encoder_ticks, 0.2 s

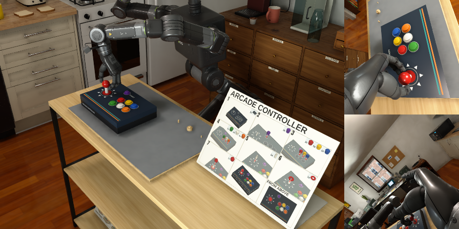R joints 94 52 -25 133 -116 70 -52, 396 -116 468, 34 94 -3, 93 -33 16, 96, tips 15 -12 123, 21 106 124, 4 106 125, -13 107 122, -28 104 102. L joints 127 17 -126 61 121 -97 158, 597 181 118, 21 -31 -93, 53 -76 37, 37, tips 15 -21 125, 24 -73 125, 6 -73 125, -10 -41 66, -21 -39 60. Torso joints 200. Camera 1039 1645 909, -39 -75 -54, -89 46 0
3121,2639,1766,3559,730,2847,1452,96,15,-12,123,21,106,124,4,106,125,-13,107,122,-28,104,102,3488,2240,617,2740,3428,946,3844,37,15,-21,125,24,-73,125,6,-73,125,-10,-41,66,-21,-39,60,200

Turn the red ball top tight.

3121,2639,1766,3558,730,2847,1452,96,15,-12,123,21,106,124,4,106,125,-13,107,122,-28,104,102,3488,2240,618,2739,3427,946,3842,28,15,-27,125,24,-69,125,6,-68,125,-10,-40,66,-21,-39,60,200
